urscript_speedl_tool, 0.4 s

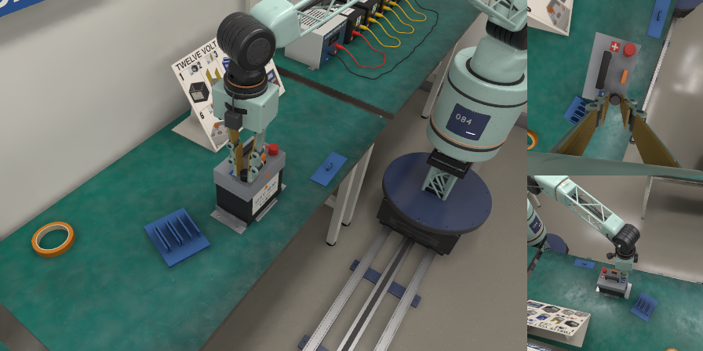R -19 733 728, 0 100 0, 88 0 -48, 28. Base. Camera 932, 3 72 69, 100 -3 0

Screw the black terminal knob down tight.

speedl(in_tool([0.000, 0.000, 0.000, 0.00, 0.00, 0.44]), a=5)
rq_move(224)
set_base([0.000, 0.000, 0.000])
